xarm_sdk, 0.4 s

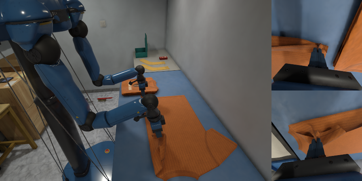R 511 -236 922, 21 0 -98, 0 100 0, 5. L 472 234 860, 9 -1 -100, 5 100 0, 3. Base. Camera 399 -738 1528, 1 84 -54, 100 -5 -6
right.set_servo_cartesian([511.0, -235.6, 921.8, 179.9, 12.0, 179.9])
right.set_gripper_position(41)
left.set_servo_cartesian([471.6, 234.1, 860.4, -179.8, 5.2, 176.9])
left.set_gripper_position(29)
base.move(0.0, 0.0, 0.0)

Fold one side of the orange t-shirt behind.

right.set_servo_cartesian([558.0, -235.5, 888.8, 180.3, 6.4, 180.0])
right.set_gripper_position(53)
left.set_servo_cartesian([489.7, 233.8, 846.6, -179.8, 0.0, 172.4])
left.set_gripper_position(8)
base.move(-0.2, -0.1, 0.0)
